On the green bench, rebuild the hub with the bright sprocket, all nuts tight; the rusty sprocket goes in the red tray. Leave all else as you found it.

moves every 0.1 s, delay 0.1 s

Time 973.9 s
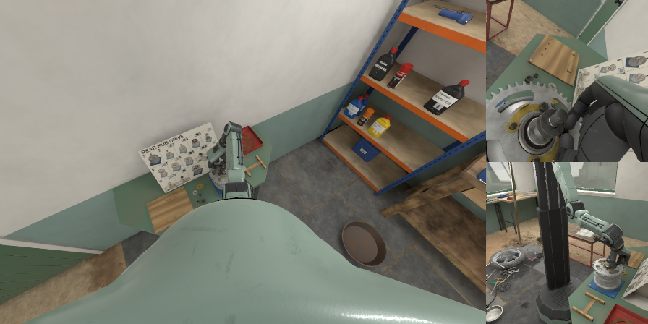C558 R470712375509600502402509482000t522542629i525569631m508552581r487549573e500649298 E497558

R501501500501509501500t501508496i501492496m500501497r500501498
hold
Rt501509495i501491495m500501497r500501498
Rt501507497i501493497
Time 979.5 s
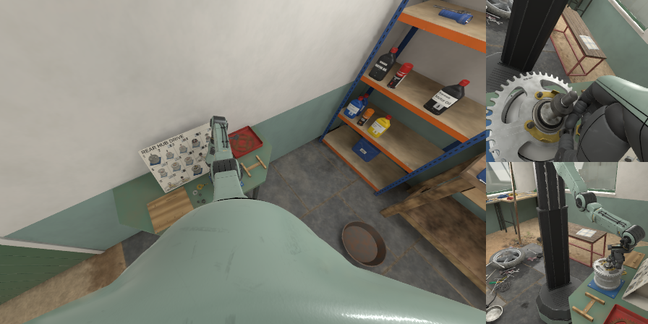C558 R469712374503600509465509407000t522542629i525570631m508552589r487548579e489630318 E497558

R500500500500514500500t500501499i500498499
R500500501500526500500t501504498i501497498m500501498r500500498
R501501502500538500500t501505498i501497497m500500496r500500496
R502501502500544501500t501507498i501495498
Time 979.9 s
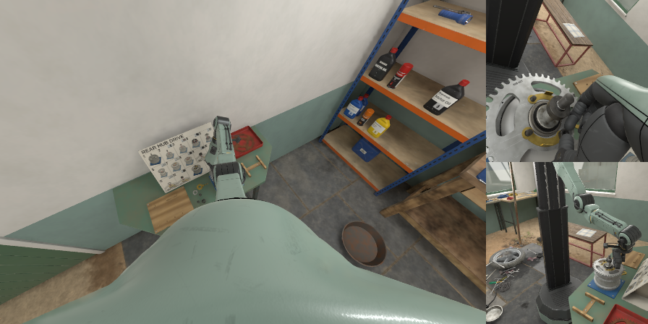C558 R469712374506600507438509422000t522541629i525569631m508553588r487548578e494636313 E497558

R502501502501545501500i501494497m500500496r500500496
R502501501501544500500t501507497i501493497m500500496r500500497
R502501501500544500500m500500496r500501497
R502501501500531501500t501508496i501492496m500500496r500501497
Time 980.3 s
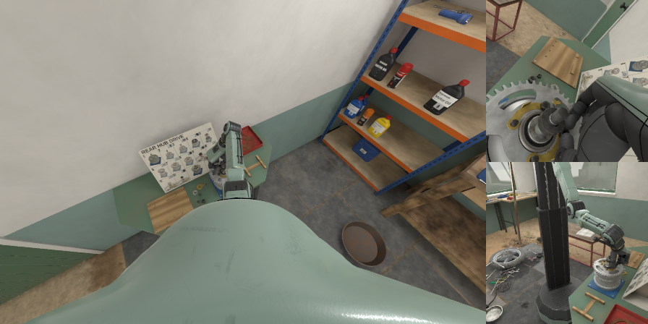C558 R470712375509600502403510478000t522542629i525569631m508552583r487548573e499648299 E497558

R501501500500513501500
Rt501509496i501491495m500501497r500501497
hold
Rt501508496m500500498
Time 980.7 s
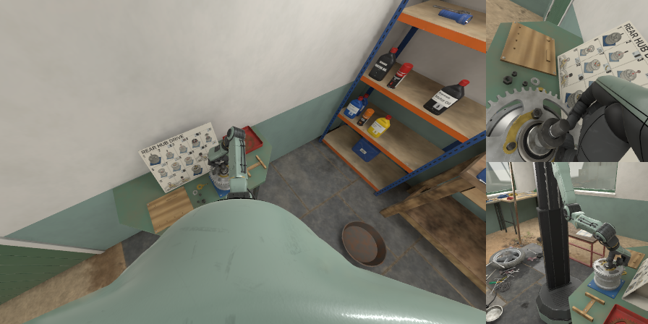C558 R470712375509600500400509497000t522542629i524569631m508553578r487550570e500650295 E497558

R500500500t501504498i501496498m500499500
R500498500500499500500t500499500i500501500m500500501r500499501
R499497499500486500500
R498497499501468500500i500501500m500500501
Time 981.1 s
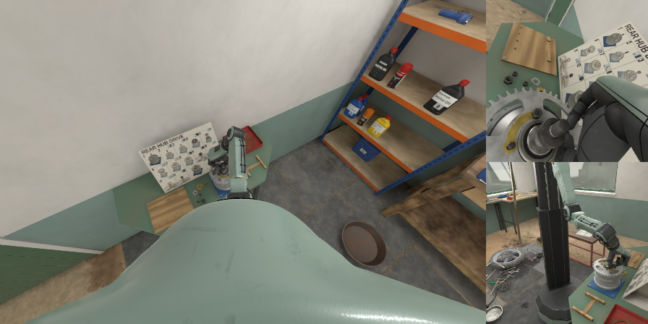C558 R470711375509600501401509489001t522541629i524570631m508553579r487549570e500649297 E497558

R498498499500459500500t500498500i500502500
R499500499500457499500t500497500i499504500m500499505r500500504
R499500499500456500500t500498500m500500507r500499507
R500501498499457500500i500502500m500500507r500499507
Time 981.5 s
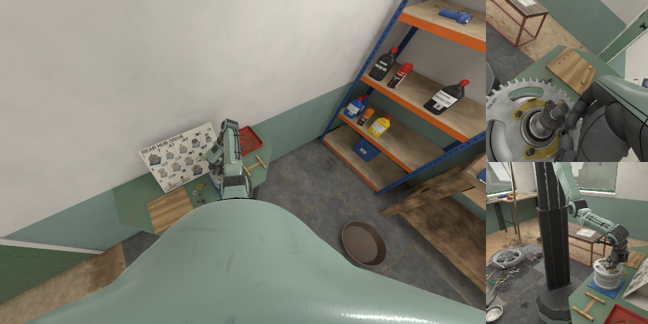C558 R469711375506600507428509431005t522539629i524574631m508552583r487549574e495638311 E497558

R500502497499458499500m500500505r500500505
R500502498500466499500m500500503r500500503
R500500499500483500500m500500502
Rm500501502
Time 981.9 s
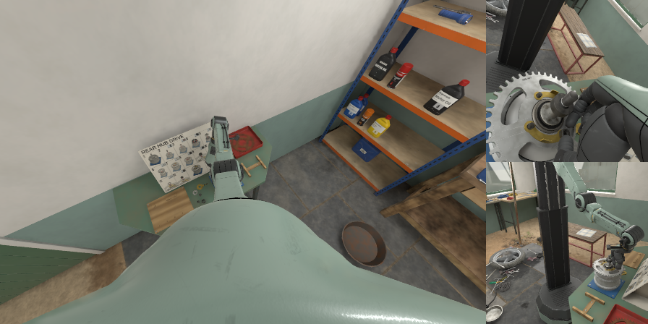C558 R469712374502600509467509406005t522539629i524574631m508552588r487548579e489630318 E497558

hold
hold
hold
Rt500501500i500498500
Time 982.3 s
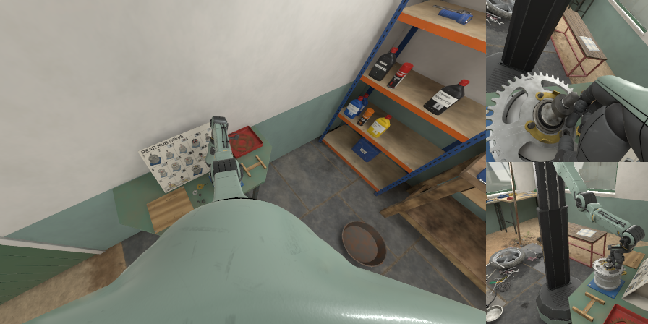C558 R469712374502600509467509406006t522539629i524574631m508553590r487548579e489630318 E497558

R500500500500501499500t500505500i500495500
R500500500500502500500i500494500
R500500500500503500500t500504500i500494500
R500500500500507500500t500498499i501494499
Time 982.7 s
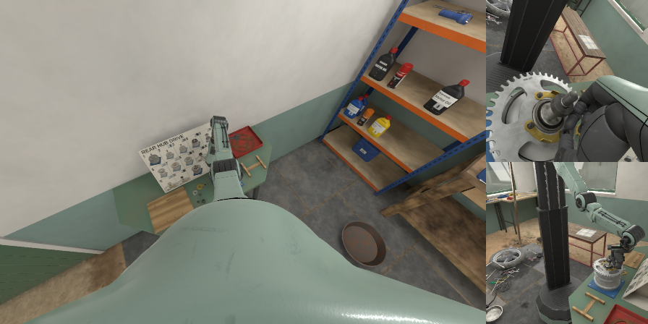C558 R469712374503600508464509407000t522542630i524569632m508553590r487548579e489631318 E497558

R500501500500514500500t501501498i501497498
R500501502500527500500t501505497i501495496m500500497r500501497
R500501503500539500500t501510496i501493495m500499496r500500496
R501500503500543500500
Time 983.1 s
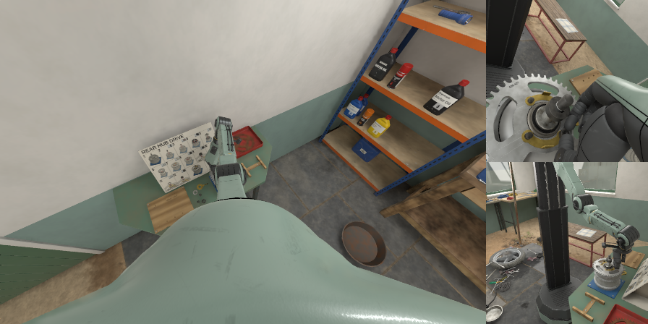C558 R469712375506600506432509427000t522541629i524568631m508553587r487549577e494636313 E497558

R502500502501544501500i502491496m500500496r500500497
R501501502501545501500i502490495m500500496r500500497
R502501502500544500500m500500496r500500497
R502501501500531500500m500500496r500501497
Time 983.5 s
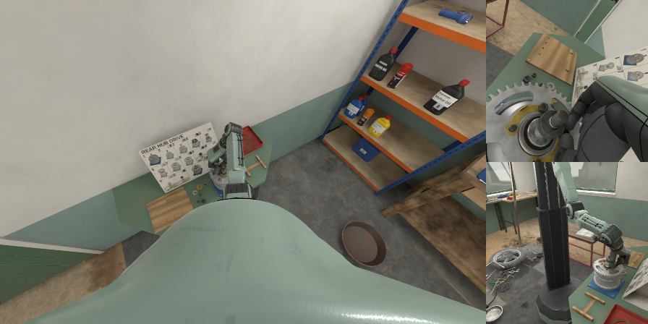C558 R470712375509600501401509486000t522542629i525569631m508552582r487548573e500648299 E497558

R501501500501513500500m500500496r500501497
R501501500
Rm500501497r500501497
Rt501508496i501491495
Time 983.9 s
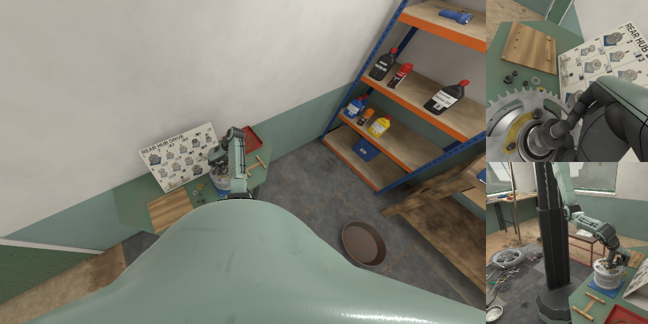C558 R470712375509600501400509497000t522542629i524569631m508553578r487550570e500650295 E497558

R501500500t501504498i501496498m500500499r500500499
R501498500t500499500i501500500m500499502r500499502
R500497500500487500500i500501500
R500497499500468500500
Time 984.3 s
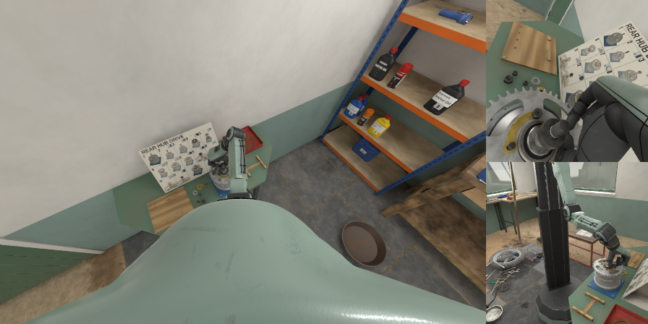C558 R470711375509600502401509489000t522541629i525569631m508552578r487549570e500649297 E497558

R499498499500458500500t500498500i499501500
R498500499499457500500t500497500i500502500
R498500498499457500500i500503499
R499501498499457500500t500499500i500504499m500500503r500500502
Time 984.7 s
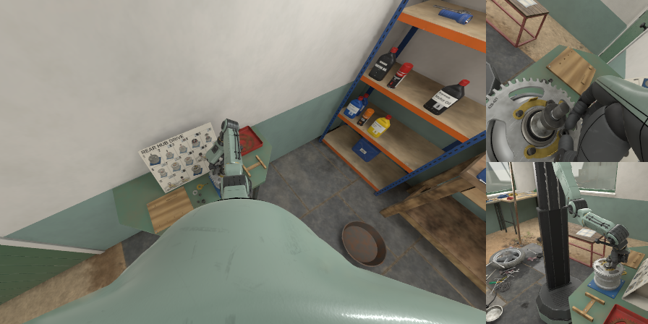C558 R470711374506600507428509432004t522539629i524572631m508552579r487549570e495638311 E497558

R499502497500458500500i499502500m500500506r500499506
R500501498500466500500t500501500m500500507r500499507
R500500499500483499500m500500506r500500506
Rm500500503
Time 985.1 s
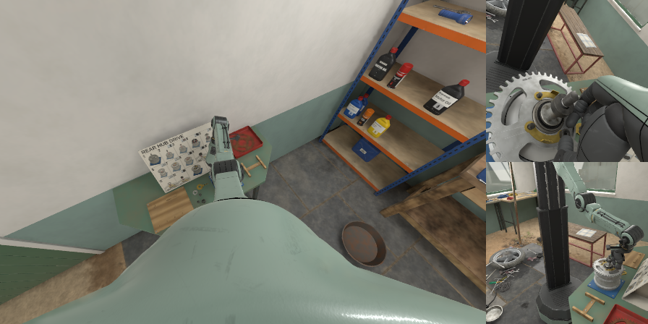C558 R469712374502600509467509406005t522539629i524574631m508552586r487548578e489631318 E497558

Rm500500503r500500502
R500500500500500500500i500499499
hold
Rm500501501
Rt500503500i500497500
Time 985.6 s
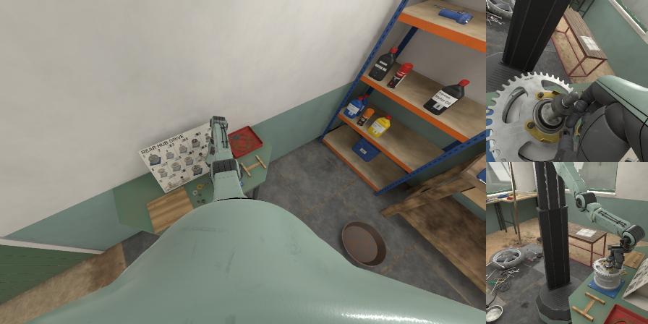C558 R469712374502600509467509406004t522539629i524574631m508552589r487548579e489631318 E497558

R500500500500501500500t500505500i500495500
R500500500500502500500i501495500
Rt500499500i501495500
R500501500500504500500t500500499i500499500
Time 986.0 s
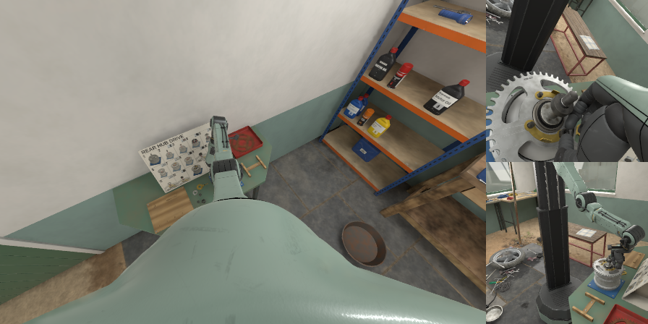C558 R469712374503600509466509407000t522542630i524569631m508553590r487548579e489631318 E497558

R500501500500510500500t500503498i500497498m500500499r500500499
R501500501500519500500t501505498m500500496r500501497
R501501502500532500500t501505498i501496498r500500497
R501501502500541500500t501506498m500500496r500500496
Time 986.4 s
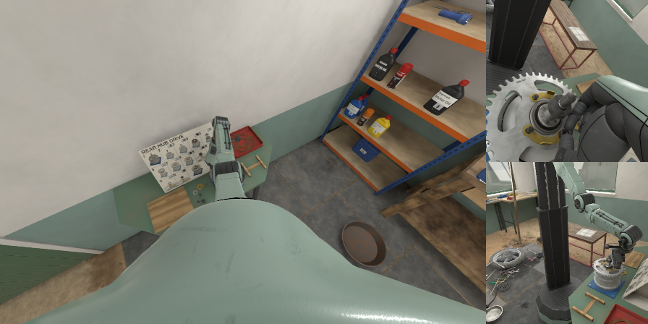C558 R469712374505600508446509416000t522541629i524569631m508553587r487549577e493635314 E497558

R502501502500544500500i501495498m500500496r500500497
R502501502500544501500t501506497i501494497m500500496r500500497
R502501501501544501500t501507497i501493497m500500496r500501497
R502501501501540500500
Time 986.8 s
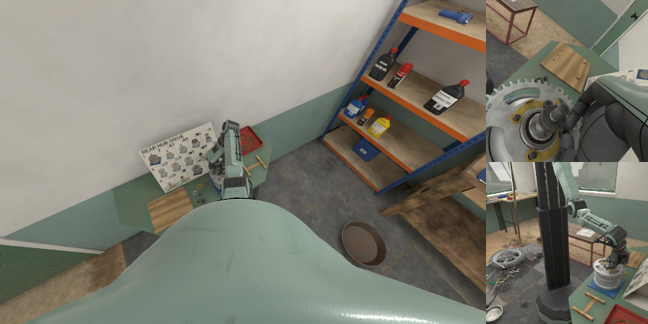C558 R470712375509600503406509468000t522542629i525569631m508553582r487549573e499647301 E497558

R501501501500524500500i501492496m500500497r500501497
Rt502508496m500501497
Rt502510495i502490495m500501497r500501497
hold
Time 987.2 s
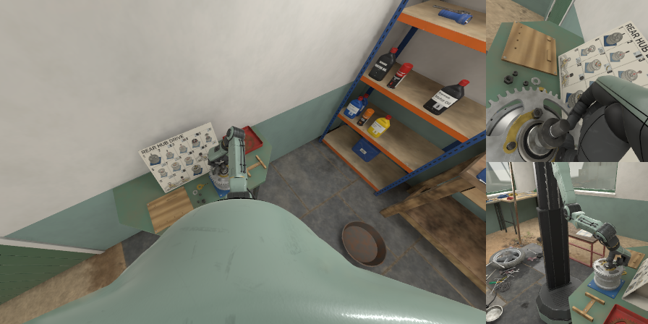C558 R470712375509600500400509497000t522542629i524569631m508554578r487550570e500650296 E497558

R500500500t501507497i501493497
R500499500t500502499i500498499m500500501r500500501
R500498500500496500500t500499500i500501500r500499502
R499497499500480500500
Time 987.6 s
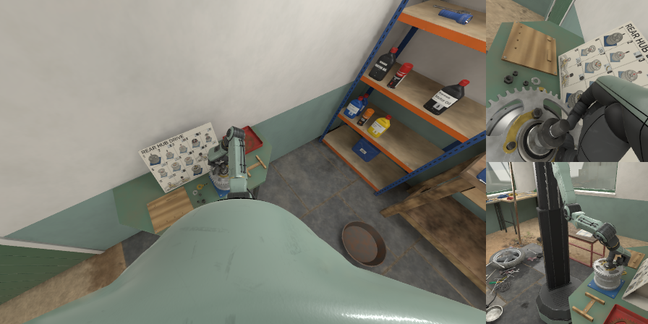C558 R470711375509600501401509494001t522542629i524569631m508554578r487550570e500650296 E497558

R499497498500464500500t500498500i500502500
R499499499500457500500t500498500i500502500
R499500499500456500500t500498500i499504500m500499505r500499504
R498500498499457500500m500499508r500499506
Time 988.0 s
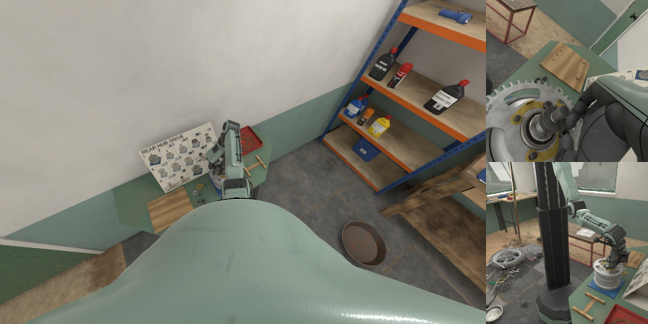C558 R469711375507600506421509439004t522540629i524572631m508553579r487549571e496640309 E497558

R499501498499457500500m500499508r500499507
R500502498500459500500m500500506r500500505
R500501498500472499500m500500503r500500503
Ri500499499m500500502
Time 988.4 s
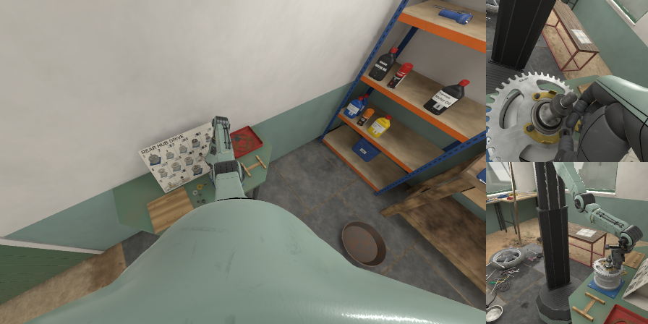C558 R469712374502600509466509406006t522539629i524574631m508552588r487549579e489631318 E497558

Rr500500501
R501500500500500500500
hold
Rt500501499i500499500
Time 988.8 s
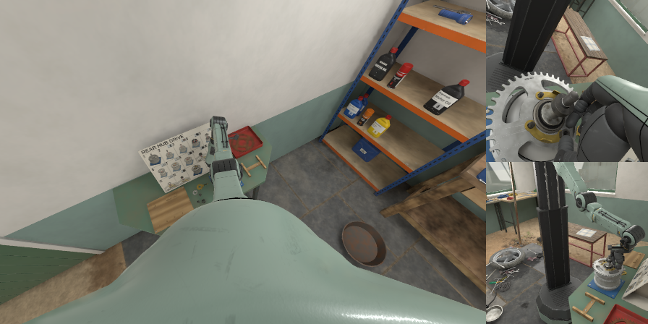C558 R469712374502600509468509406005t522539629i524574630m508552589r487549580e489630318 E497558

R499500500500501500500t501505499i501496500
R500500500i501495500
R501500500500502500500t500504500i500495500
R500500499500503500500t500498500i500495500
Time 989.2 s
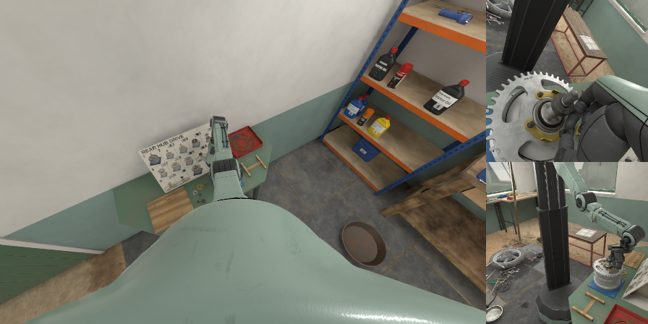C558 R469712374503600509466509406000t522542629i524569631m508552589r487549580e489630318 E497558

R500500499500506500500t501501499i500498499
R500501501500512500500t501505497i501496497m500500497r500500497
R500501502500524500500t501510495i501494495m500500496r500500496
R500500502500537500500t501509496
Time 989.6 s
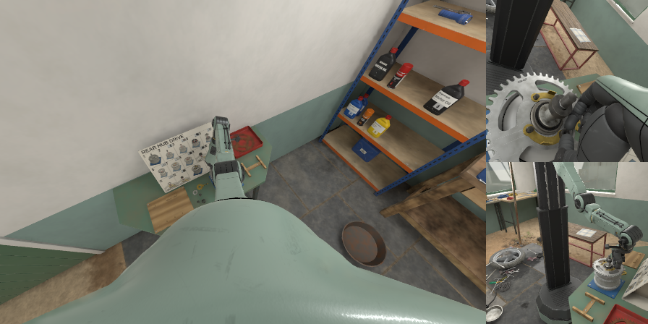C558 R469712374505600508447509416000t522541628i524569630m508552586r487549577e492633316 E497558

R501500502500543500500t501510496i501492496m500500496r500500497
R501500502500544501500m500500496r500500497
R501501502501544501500i502491496m500500496r500500497
R502501502501544500500m500500496r500501497
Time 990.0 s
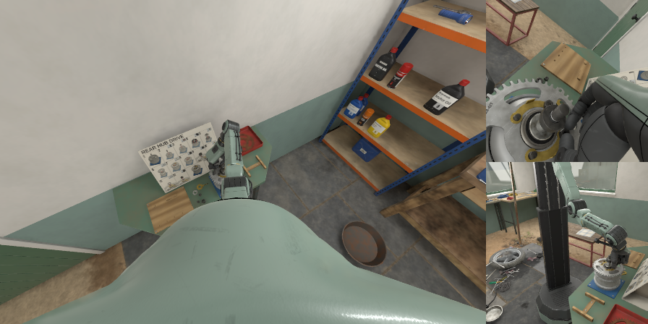C558 R470712375509600503406509467000t522542629i524569631m508553582r487549573e498645303 E497558

R501500501500534500500m500500496r500501497
R501501500500516501500
Rm500501497r500501497
hold
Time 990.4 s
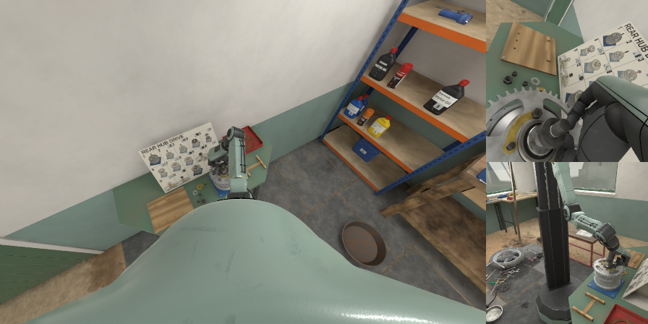C558 R470712375508600500400508497000t522542629i525569631m508553577r487550570e500650295 E497558

hold
R500499500t501504498i501495498
R500498500500497499500t500501500i500499500m500499501r500499501
R500497499500481499500t500499500i500501500
R499497498500464500500r500500501
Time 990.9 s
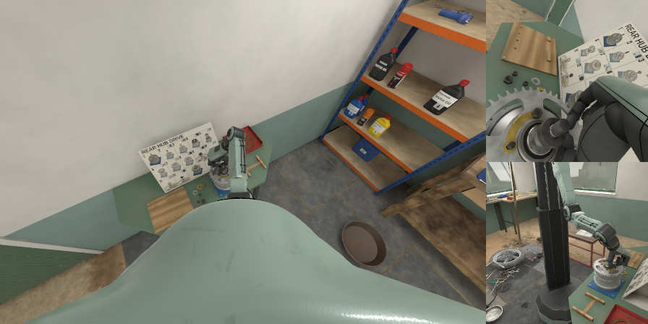C558 R470712375509600501401509492000t522542629i525569631m508553577r487550569e500648298 E497558

R498498499500457500500t500498500i500502500
R498500499500457500500t500497500i499504500m500500505r500499504
R499500498500457500500t500498500m500500507r500499507
R500501498499457500500m500500507r500499507
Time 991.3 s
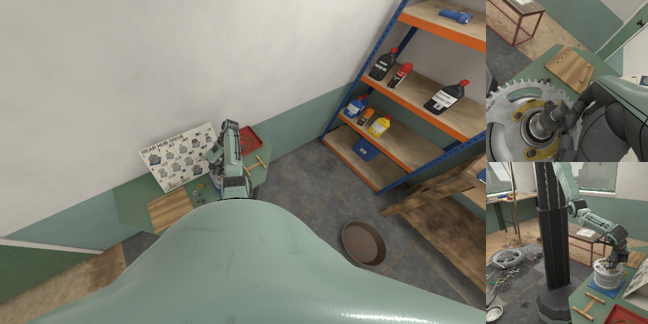C558 R469711374506600507425509434004t522539629i524572631m508552580r487549572e494637312 E497558

R500502498499458499500m499500507r500500506
R500501498500471499500m499500505
R499500499500488500500m500500504r500500502
R500500500
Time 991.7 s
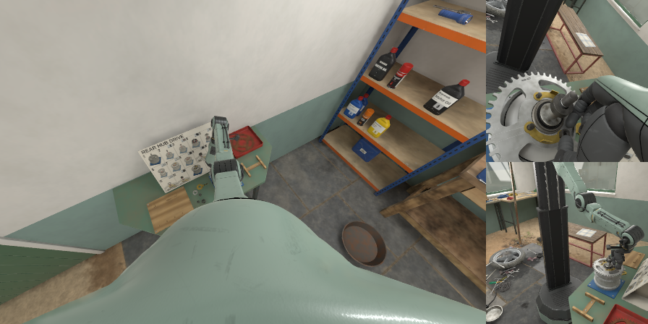C558 R469712374502600509467509406005t522539629i524574631m508552588r487549579e489630318 E497558

hold
Rt500501500i500499500
R500500500500501500500t500504500i500495500
Rt500505500i500494500
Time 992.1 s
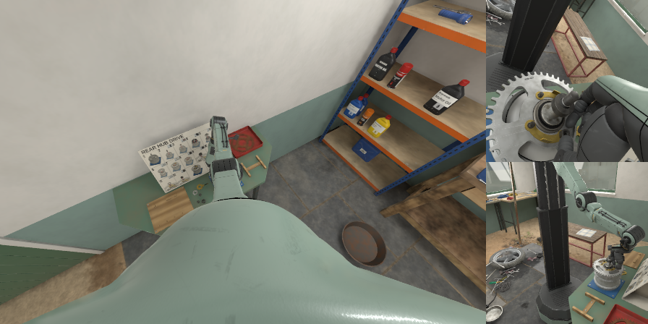C558 R469712374502600508467509406004t522539629i524573631m508552589r487549579e489630318 E497558

R500500500500502499500i500494500
Rt500499499i501494499
R500500500500506500500t501502498i501497498
R500501501500512500500t501503498i501496497m500500497r500500498
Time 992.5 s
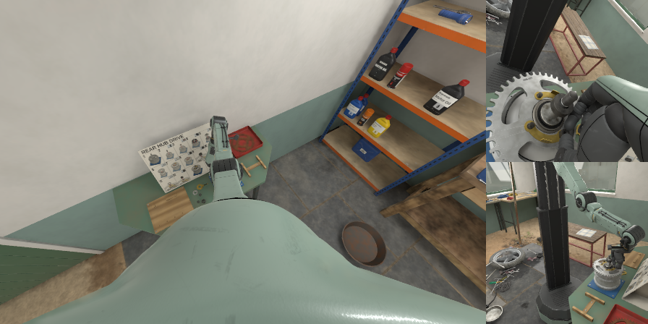C558 R469712374503600508465509407000t522540629i524568632m508552589r487549579e489631318 E497558

R501500502500523500500t501507498i501495497m500500496r500500496
R501500502500536501500
R502501502501543501500t501507497i501493497m500500496r500500497
R502501502501544500500m500500496r500500497
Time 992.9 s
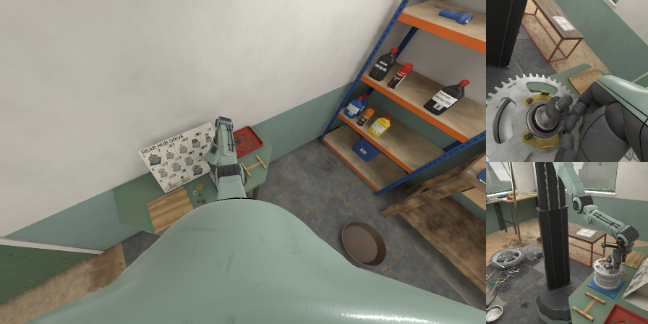C558 R469712375506600506429509430000t522542629i525569632m508552586r487549576e495639310 E497558

R502501502500544500500t501507497i501492496m500500496r500500497
R502501502500544501500t502508496i502491495m500500496r500501497
R502501502500536501500
R501501501501518500500t502509496i502490495m500501497r500501497
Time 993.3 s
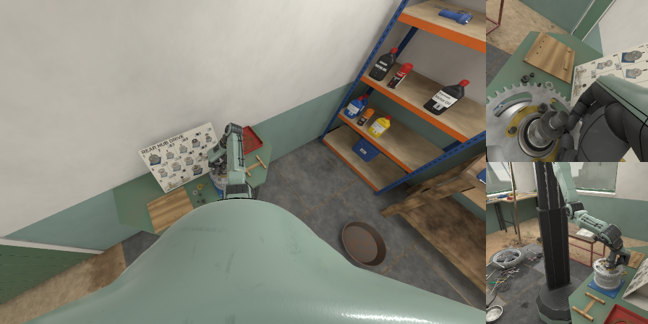C558 R470712375509600501401509488000t522542629i525569632m508552580r487549572e500649297 E497558

R501501500501505500500
Rt501510495m500501497r500501497
hold
R501500500t501505498i501494497m500500499
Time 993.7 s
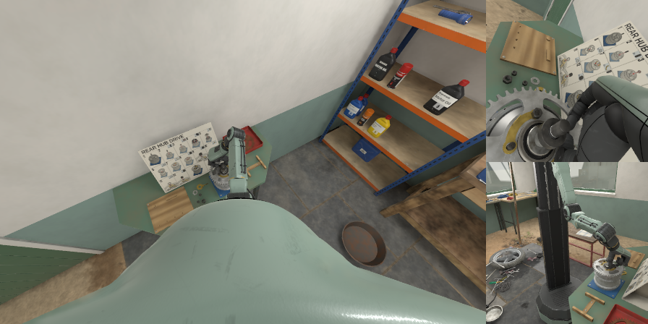C558 R470712375509600501400509497000t522542629i525568632m508554577r487550569e500650295 E497558

R500499500t500501500i500499500m500500502r500499501
R500498499500491500500t500499500i500501500
R499497499500473500500
R499498499500461500500t500498500i500502500r500500501
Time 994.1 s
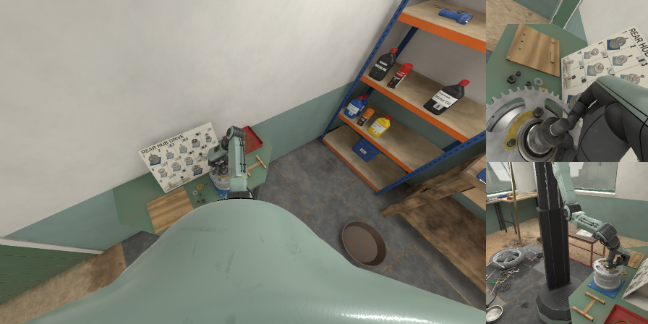C558 R470711375508600503403509479001t522541629i525569632m508554578r487550569e499647300 E497558

R499499499500457500500t500497500i500503500m500499502r500500502
R498500498499456499500i499504499m500499506r500499506
R499501498499457499500t500499500m500499506r500499506
R500501498500458500500m500500506r500499506
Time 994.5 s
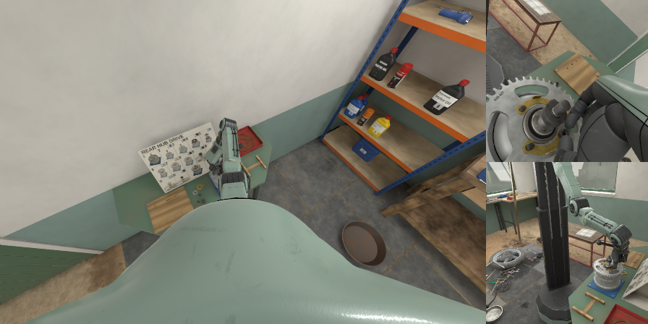C558 R469712374505600507436509424005t522538629i524573631m508552583r487549574e494636313 E497558

R500501498500462500500m500500505r500500504
R499501498500477499500m500500503r500500503
Rm500500503r500500502
hold
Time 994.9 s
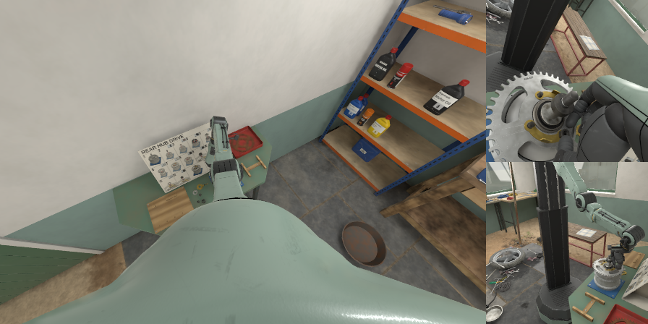C558 R469712374502600509467509406005t522539629i524574631m508552588r487548579e489631318 E497558

hold
hold
Ri500499500
R500500501t500504500i500496500
R501500501500501500500t500505500i501495500
